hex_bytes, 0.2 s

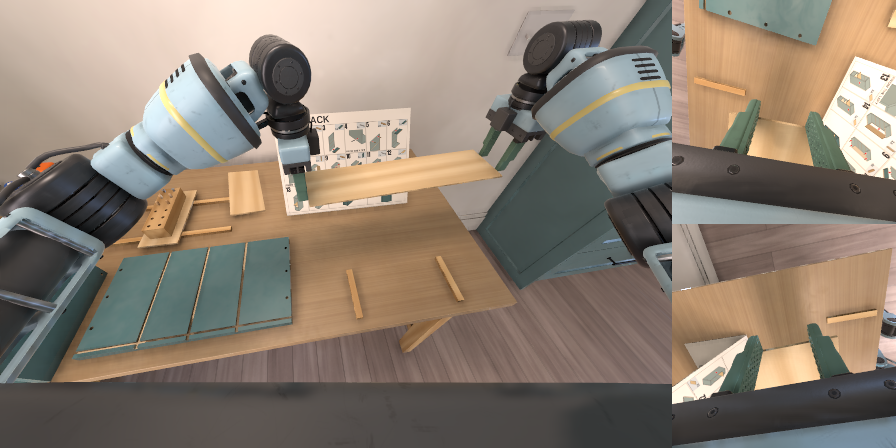R 371 305 459, 1 100 -1, 21 -1 -98, 49. L -74 309 364, 2 100 0, -21 0 98, 50. Base. Head 0 50. Camera 563, 0 77 64, 100 0 0

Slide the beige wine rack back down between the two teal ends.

8008008008008008008B88008008008008008008CD81084481F800800
